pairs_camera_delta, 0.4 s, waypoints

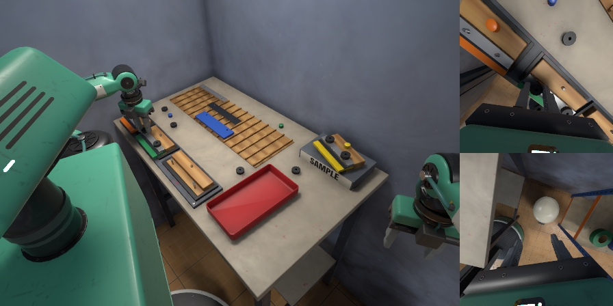R 356 187 534, 9 73 68, 92 20 -34, 61. L -321 -91 1004, 9 72 68, 94 18 -30, 27. Base. Camera 652, -9 -72 -68

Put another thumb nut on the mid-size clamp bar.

R: position x=+0 y=+0 z=+0 | L: position x=+0 y=+2 z=+2 rotation rx=+4.7 ry=+39.2 rz=+37.0 grip=-6 | base forward=+0 left=+0 turn_left=+0.0
